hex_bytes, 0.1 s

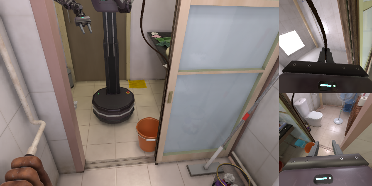R -371 388 1349, 43 61 -66, -84 0 -54, 44. L 26 38 1083, 76 -6 -64, 57 -41 71, 4. Camera 1556, 2 56 83, 100 -4 0

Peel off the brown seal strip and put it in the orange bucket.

8017FA80080080080099880D76976984E7FC88CFFB
